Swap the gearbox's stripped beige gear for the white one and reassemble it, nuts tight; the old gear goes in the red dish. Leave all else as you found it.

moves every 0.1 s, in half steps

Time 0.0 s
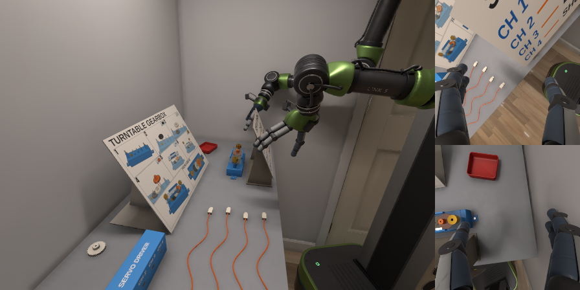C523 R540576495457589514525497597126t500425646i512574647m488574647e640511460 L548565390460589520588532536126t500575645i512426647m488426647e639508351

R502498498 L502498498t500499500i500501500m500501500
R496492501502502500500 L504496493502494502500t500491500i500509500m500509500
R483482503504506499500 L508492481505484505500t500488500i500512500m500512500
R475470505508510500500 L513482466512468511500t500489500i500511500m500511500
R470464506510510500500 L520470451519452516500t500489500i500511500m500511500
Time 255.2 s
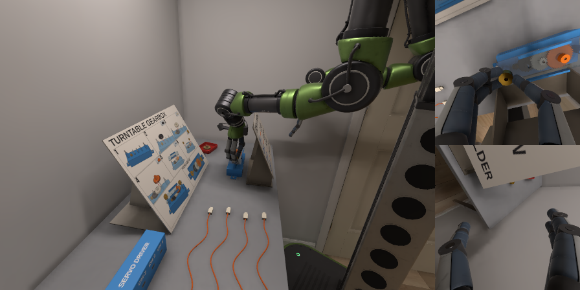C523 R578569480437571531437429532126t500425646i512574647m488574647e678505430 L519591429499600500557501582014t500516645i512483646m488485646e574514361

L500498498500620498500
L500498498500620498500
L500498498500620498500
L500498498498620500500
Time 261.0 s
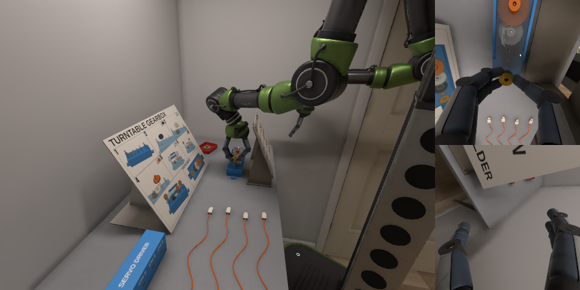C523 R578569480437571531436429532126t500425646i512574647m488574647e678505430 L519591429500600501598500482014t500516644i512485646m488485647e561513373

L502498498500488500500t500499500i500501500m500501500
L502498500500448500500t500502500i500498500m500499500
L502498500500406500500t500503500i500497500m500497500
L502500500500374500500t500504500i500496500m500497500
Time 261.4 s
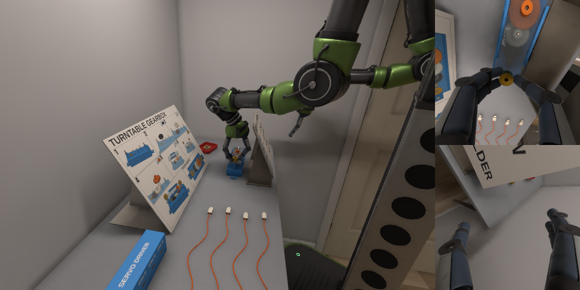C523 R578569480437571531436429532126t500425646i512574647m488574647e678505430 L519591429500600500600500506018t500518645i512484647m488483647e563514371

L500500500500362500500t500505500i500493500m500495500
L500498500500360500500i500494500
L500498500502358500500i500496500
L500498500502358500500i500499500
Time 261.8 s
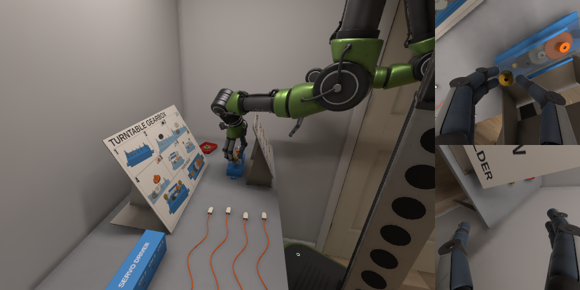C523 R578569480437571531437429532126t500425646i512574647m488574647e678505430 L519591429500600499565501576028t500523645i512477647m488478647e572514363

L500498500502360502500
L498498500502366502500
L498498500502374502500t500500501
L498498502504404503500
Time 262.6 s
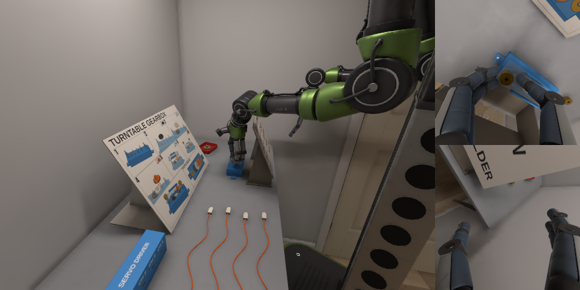C523 R578569479437571531437429531126t500425646i512574647m488574647e678505430 L519591429500600500467500594029t500523646i512477647m488478647e581512352

L500500500500500500500t500498500i500501500m500502500
Lt500494500i500505500m500506500
hold
Lt500494500i500505500m500506500
Lt500495500i500505500m500505500
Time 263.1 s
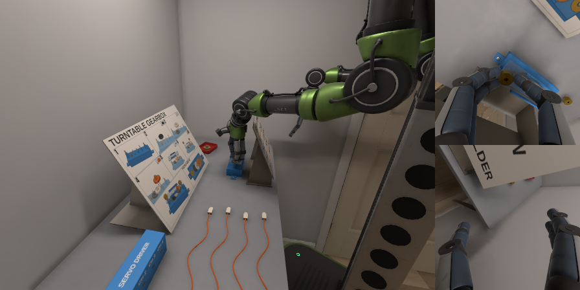C523 R578569479437571531437429531126t500425646i512574647m488574647e678505430 L519591429500600500467500594019t500518646i512482647m488482647e581512352

Lt500498499i500502500m500502499
Lt500493497i500505498m500506497
Lt500488494i500509496m500511495
Lt500484493i500511495m500513495
L502498498500524500500
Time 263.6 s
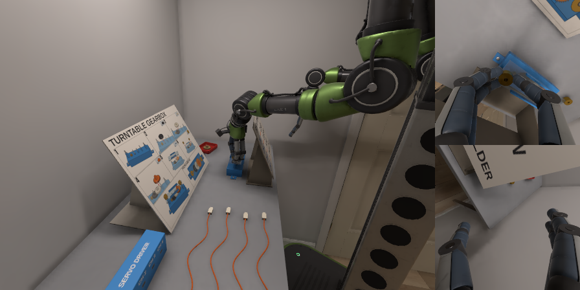C523 R578569480437571531437429532126t500425646i512574647m488574647e678505430 L519592429500600500467500594015t500516645i512483646m488484647e581512352

L502498498500558500500
L502498498500592500500
L502498498500610500500
L502498498502618500500
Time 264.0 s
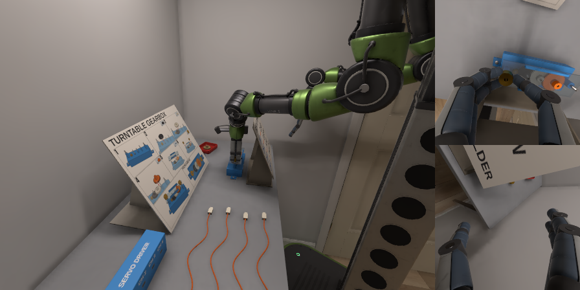C523 R578569480437571531437429532126t500425646i512574647m488574647e678505430 L519592429499600499517501599015t500516645i512483646m488484646e579513356

L502498498502620498500
L502498498500620498500
L502498498500620498500
L502498498498620498500
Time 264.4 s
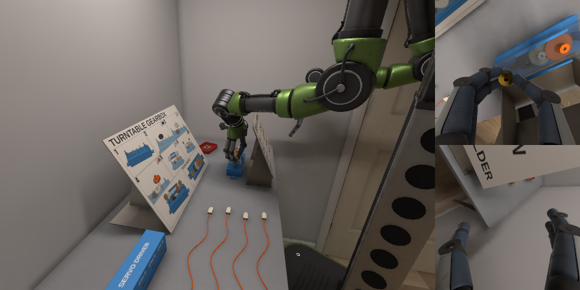C523 R578569479437571531437429531126t500425646i512574647m488574647e678505430 L519592429499600500571501571015t500516645i512483646m488484646e572514363

L501498496498620498500
L501498496498620500500
L501496496500620500500
L500496498498598498500
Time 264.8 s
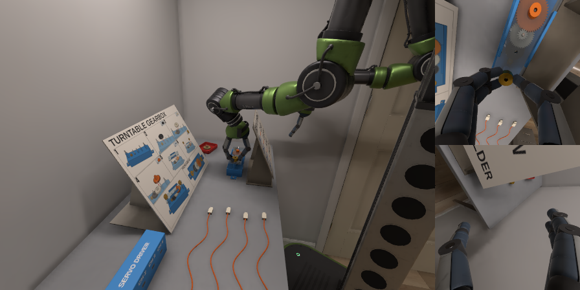C523 R578569480437571531437429532126t500425646i512574647m488574647e678505430 L520592429499600501600501500015t500516645i512483646m488484646e564514370

L500496498498562498500
hold
hold
hold
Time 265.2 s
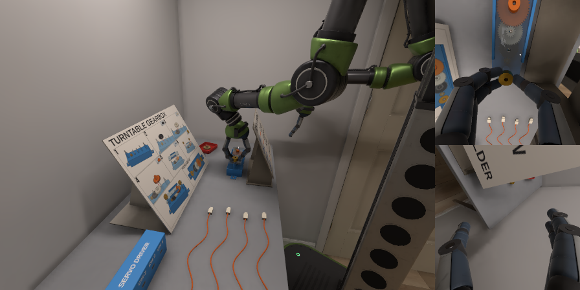C523 R578569480437571531436429532126t500425646i512574647m488574647e678505430 L520592429500600500598500481015t500516645i512483646m488484646e561513373

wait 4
L500496500
hold
hold
L500496500500496500500t500493497i500506498m500506498
L500496500500486500500t500499500i500501500m500501500
L500496502500450500500t500501500i500498500m500498500
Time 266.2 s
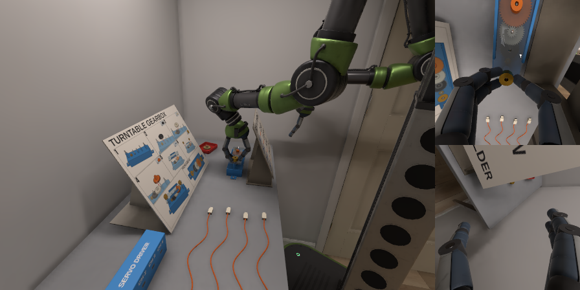C523 R578569480437571531436429532126t500425646i512574647m488574647e678505430 L519591429500600500599500484017t500517645i512483646m488484647e561513373

L502496502500408502500t500502500i500497500m500497500
L502498502500376500500t500503500i500495500m500496500
L502498498502362500500t500503499i500496500m500496499
L502500498502360500500i500498500m500497500
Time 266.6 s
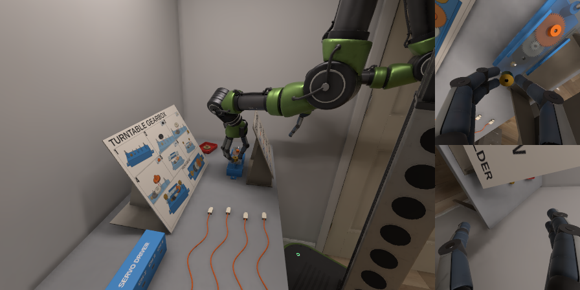C523 R578569480437571531436429532126t500425646i512574647m488574647e678505430 L519591430500600500585500553025t500521645i512479646m488480646e567514367

L502500498502360500500t500502500
L502500498502360500500i500499500
L500500498502360500500m500499500
L500500498502366502500t500501500
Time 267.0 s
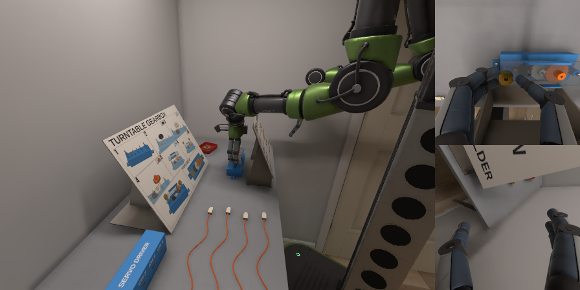C523 R578569480437571531437429532126t500425646i512574647m488574647e678505430 L519591429501600499519501598028t500523645i512478646m488478647e577513358

L500500498500374502500
L500498500502404502500t500501500
L500498500502444502500
L500500500
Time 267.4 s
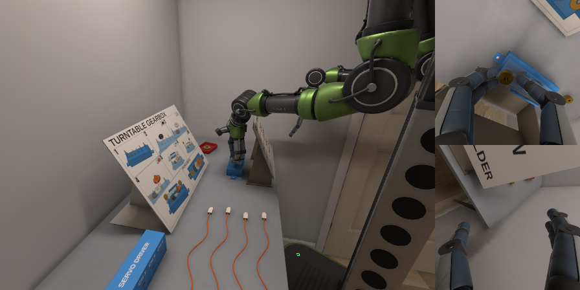C523 R578569479437571531437429531126t500425646i512574647m488574647e678505430 L519591430500600500467500595029t500523645i512478646m488478647e581512352

hold
hold
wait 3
L500500498
L500502498
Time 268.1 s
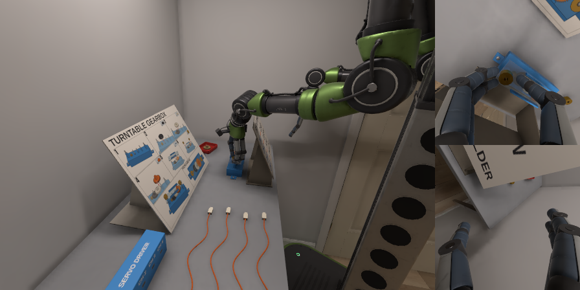C523 R578569479437571531437429531126t500425646i512574647m488574647e678505430 L519591429500600500467500594029t500523645i512478646m488478647e581512352

hold
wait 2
Lt500496500i500504500m500505500
Li500509500
Lt500495500i500504500m500505500
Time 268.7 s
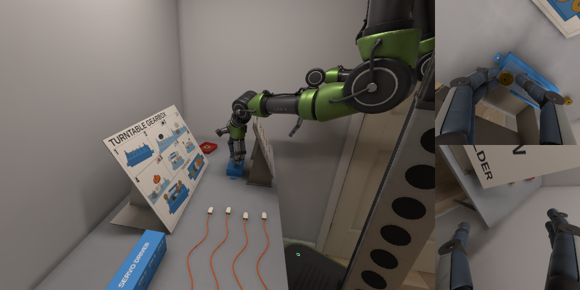C523 R578569479437571531437429531126t500425646i512574647m488574647e678505430 L519592429500600500467500594023t500521645i512481646m488481647e581512352

Lt500495500i500504500m500505500
Lt500496500i500499500m500505500
Lt500498500i500500501m500502500
Lt500495498i500505499m500504498
Lt500490496i500509497m500508496
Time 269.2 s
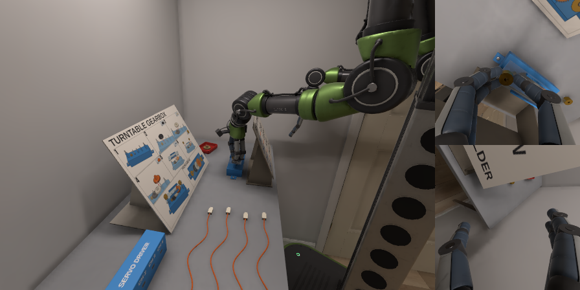C523 R578569479437571531437429531126t500425646i512574647m488574647e678505430 L519591429500600500467500594016t500517645i512483647m488484647e581512352

L500500500500508500500t500493497i500506497m500506497
L502498498500540500500t500492497i500506498m500507498
L502498500500576500500t500492497i500506498m500507498
L504498501502604500500t500491497i500507498m500508498
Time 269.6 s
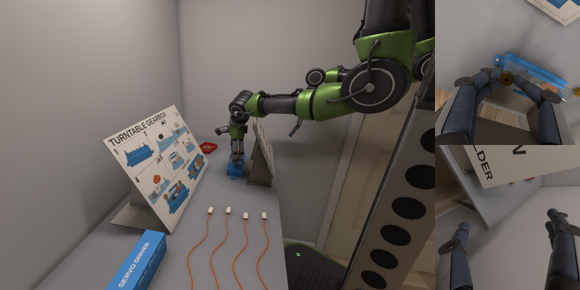C523 R578569480437571531437429532126t500425646i512574647m488574647e678505430 L519592429500600499492501600014t500516645i512485646m488485646e581513354

L504498501502616500500t500489496i500508498m500509497
L502498498502618498500i500508497
L502498498500618498500t500488495i500509497m500510496
L502498498500618498500t500487495i500510497m500511496
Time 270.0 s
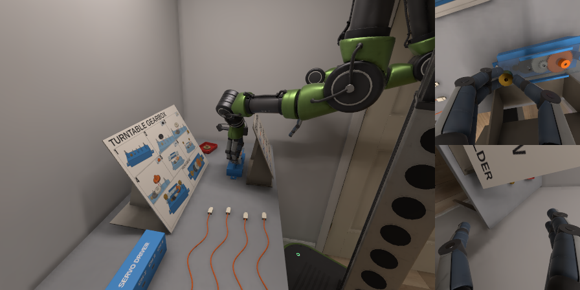C523 R578569480437571531437429532126t500425646i512574647m488574647e678505430 L519592429499600500558500582014t500516645i512485646m488485646e575514360

L502498498500618500500
L502498498500618500500
L503498496500620500500i500510496
L501498496498620500500
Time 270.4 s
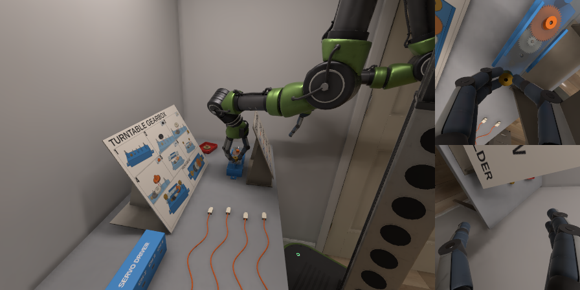C523 R578569480437571531436429532126t500425646i512574647m488574647e678505430 L520592429499600501597500525013t500515645i512485646m488485646e566514367

L500498498498612500500
L500498498498578498500
L502498498498542498500
hold
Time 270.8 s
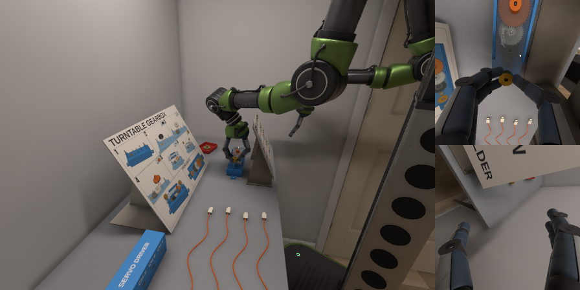C523 R578569480437571531436429532126t500425646i512574647m488574647e678505430 L520592429501600501598500482013t500516645i512485646m488485646e561513373

hold
hold
L502498500500496500500t500491496i500507497m500508497
L502498500500486500500t500497499i500502499m500503499
L500498500500448502500t500501500i500499500m500499500
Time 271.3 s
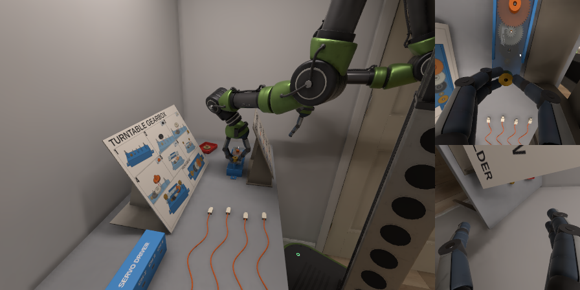C523 R578569480437571531436429532126t500425646i512574647m488574647e678505430 L520592429501600500598499482014t500516645i512485646m488485646e561513373

L500498500500408502500t500502500i500498500m500498500
L500498500500376500500t500503500i500497500m500497500
L502498500502362500500t500504500i500495500m500496500
L502498500502360500500t500505500i500494500m500495500
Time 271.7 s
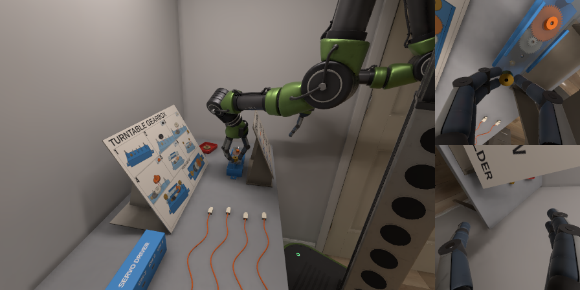C523 R578569480437571531437429532126t500425646i512574647m488574647e678505430 L519592429500600499594500534020t500519645i512482646m488482647e567514367

L500498500502358500500i500496500
L500500500502360500500
L500500500502360500500
L500500500502368502500
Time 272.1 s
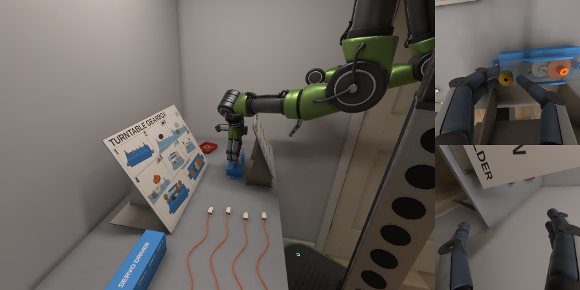C523 R578569480437571531437429532126t500425646i512574647m488574647e678505430 L519592429501600499528501596029t500524645i512478646m488478647e577513358

L498498498502374502500
L498498500501404504500
L498498500502444502500
hold
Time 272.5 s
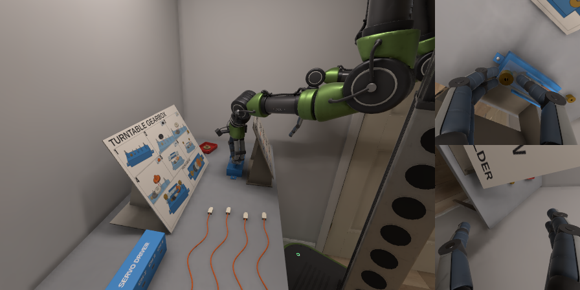C523 R578569479437571531437429531126t500425646i512574647m488574647e678505430 L519591429500600500469500595029t500524645i512478646m488477647e581512352

L500500500
L500500500500500502500
hold
hold
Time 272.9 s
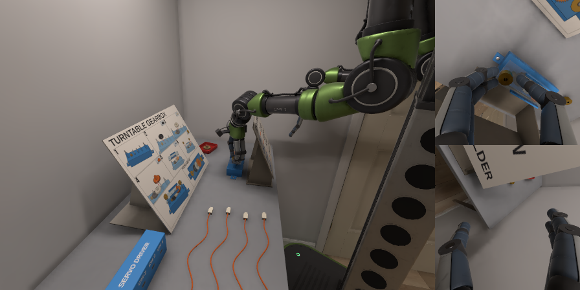C523 R578569480437571531437429532126t500425646i512574647m488574647e678505430 L519591430500600500467500594029t500524645i512478646m488477647e581512352

Lm500501500
Lt500492500i500509500m500505500
Lt500490500
Lt500496500i500504500m500505500
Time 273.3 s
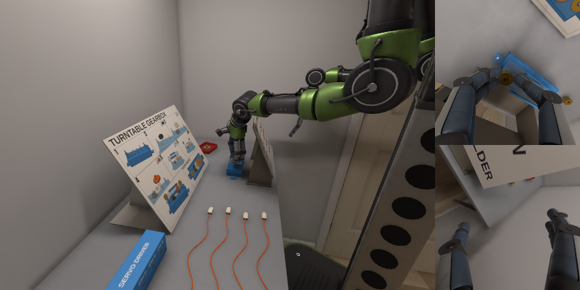C523 R578569479437571531437429531126t500425646i512574647m488574647e678505430 L519591429500600500467500594020t500518645i512482647m488481647e581512352

Lt500499500i500499500m500505500
Lt500501500m500505500
Lt500495499i500505499m500502499
Lt500489496i500509497m500506497
Lt500490497i500508498
L502500498500522500500t500492497i500506498m500505498
L502500498500558500500t500492497i500507498m500506498
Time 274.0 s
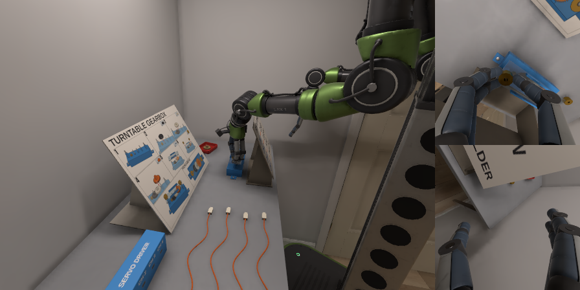C523 R578569480437571531437429532126t500425646i512574647m488574647e678505430 L519592429500600500467500594016t500516645i512483647m488483646e581512352

L504500499500592500500t500490496i500509497m500507497
L504500499500612500500t500489496m500508498
L504498499502618498500t500487495i500510496m500508497
L502498498500620498500t500489496i500509497m500507498
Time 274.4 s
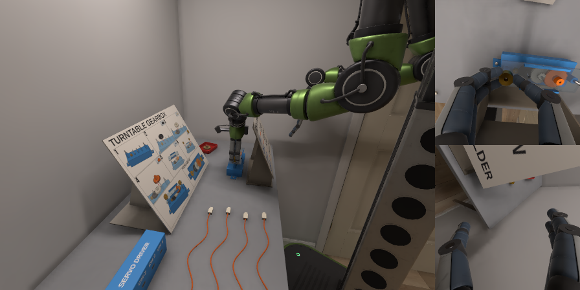C523 R578569480437571531437429532126t500425646i512574647m488574647e678505430 L519592429499600500526501596015t500516645i512483646m488484646e578513357

L502498498500618498500t500490496i500508497m500506498
L502498498500618498500i500509497
L503498496500618498500t500488495i500510496m500508497
L503498496498618498500t500487495i500511496m500509497
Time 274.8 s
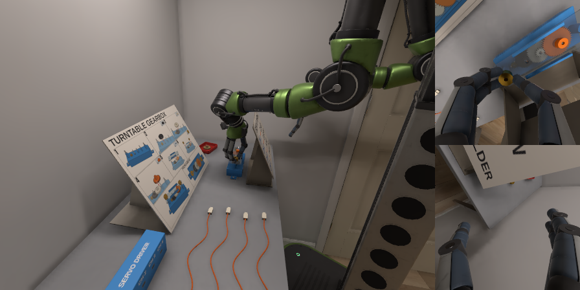C523 R578569480437571531437429532126t500425646i512574647m488574647e678505430 L520592429499600501582500557015t500516645i512483646m488484646e569514365

L501500496498620500500t500486495i500512496
L501498496498618500500t500488495i500511496m500508497
L500498498500598498500t500489496i500510497m500507498
L500498498498560498500t500488495i500511496m500508497
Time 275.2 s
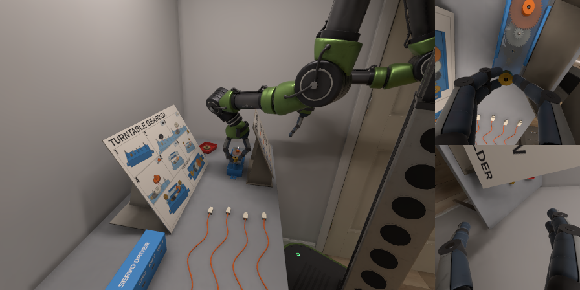C523 R578569480437571531437429532126t500425646i512574647m488574647e678505430 L520592429500600501600500493015t500516645i512483646m488484646e562514372

Lt500491496i500508497m500506498
Lt500491497
hold
hold
L502498498502496500500t500495498i500504499m500503499
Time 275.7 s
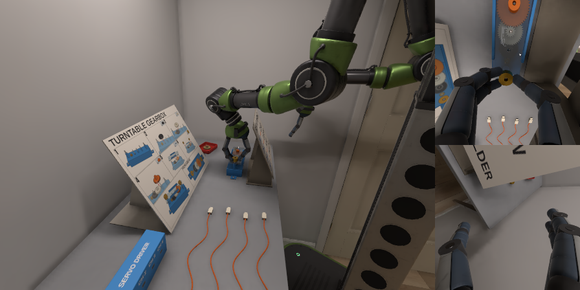C523 R578569480437571531437429532126t500425646i512574647m488574647e678505430 L520592429501600500598499482015t500516645i512483646m488484646e561513373

L502498498502488500500t500500499i500500501m500501500
L502500500500450502500t500501500i500498500m500498500
L500500500500408502500t500503500i500498500m500497500
L502500502500374500500t500503500i500496500m500496500
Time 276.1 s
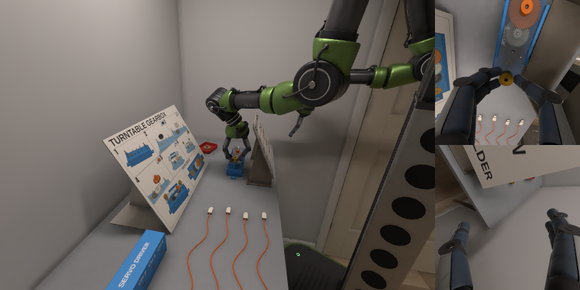C523 R578569480437571531436429532126t500425646i512574647m488574647e678505430 L519592429500600500600500505020t500519645i512482647m488482646e563514371

L500498500502362500500t500503500i500496500
L502498500502360500500t500503500
L500498500502360500500m500498500
L500498500502358500500t500502500
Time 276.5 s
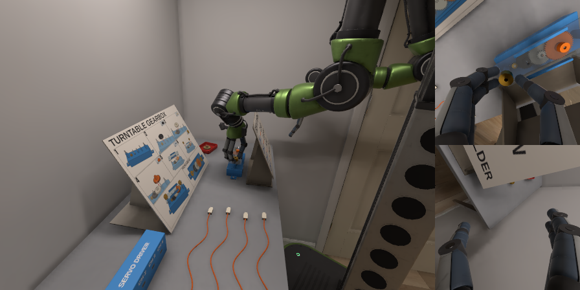C523 R578569480437571531437429532126t500425646i512574647m488574647e678505430 L519592429500600499565501576026t500522645i512478647m488479647e572514363

L500498500502360500500
L500500500502368502500
L498500498502378502500
L498498500502404502500
